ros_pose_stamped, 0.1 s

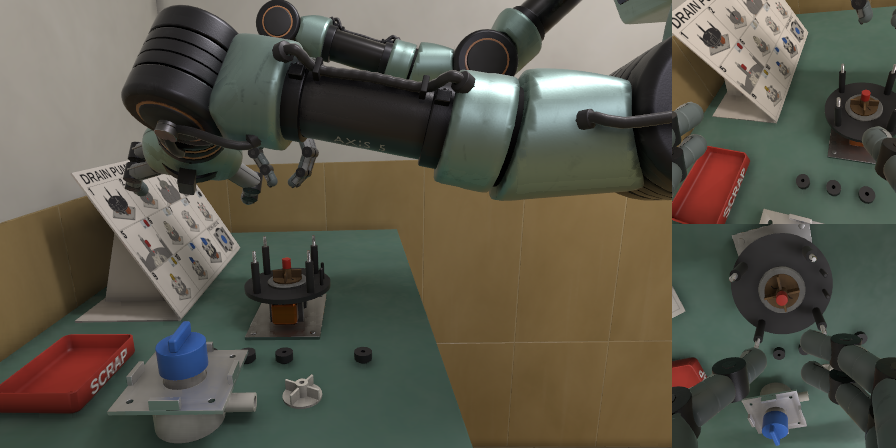R 603 -76 246, 0 14 -99, -100 0 0, 22, tips 0 -20 145, 12 19 147, -12 19 147. L 633 148 267, 46 -76 -45, -89 -39 -24, 104, tips 0 61 145, 12 -60 147, -12 -60 147. Base. Camera 358 625 349, 22 -95 -24, -98 -21 -3
right_pose: {position: {x: 0.6025, y: -0.0756, z: 0.2456}, orientation: {x: -0.704, y: 0.707, z: 0.049, w: 0.050}}
right_gripper: {position: 0.0218}
right_thumb: {thumb_x: 0.0000, thumb_y: -0.0202, thumb_z: 0.1455}
right_index: {index_x: 0.0115, index_y: 0.0187, index_z: 0.1467}
right_middle: {middle_x: -0.0115, middle_y: 0.0187, middle_z: 0.1467}
left_pose: {position: {x: 0.6332, y: 0.1483, z: 0.2675}, orientation: {x: 0.678, y: -0.516, z: 0.485, w: 0.194}}
left_gripper: {position: 0.1039}
left_thumb: {thumb_x: 0.0000, thumb_y: 0.0612, thumb_z: 0.1454}
left_index: {index_x: 0.0115, index_y: -0.0598, index_z: 0.1469}
left_middle: {middle_x: -0.0115, middle_y: -0.0598, middle_z: 0.1469}
base: {forward: 0.0000, left: 0.0000, turn_left: 0.000}

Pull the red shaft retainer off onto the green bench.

right_pose: {position: {x: 0.6028, y: -0.0751, z: 0.2416}, orientation: {x: -0.704, y: 0.707, z: 0.049, w: 0.050}}
right_gripper: {position: 0.0224}
right_thumb: {thumb_x: 0.0000, thumb_y: -0.0205, thumb_z: 0.1456}
right_index: {index_x: 0.0115, index_y: 0.0191, index_z: 0.1468}
right_middle: {middle_x: -0.0115, middle_y: 0.0191, middle_z: 0.1468}
left_pose: {position: {x: 0.6334, y: 0.1488, z: 0.2633}, orientation: {x: 0.678, y: -0.516, z: 0.485, w: 0.194}}
left_gripper: {position: 0.1042}
left_thumb: {thumb_x: 0.0000, thumb_y: 0.0607, thumb_z: 0.1454}
left_index: {index_x: 0.0115, index_y: -0.0602, index_z: 0.1469}
left_middle: {middle_x: -0.0115, middle_y: -0.0602, middle_z: 0.1468}
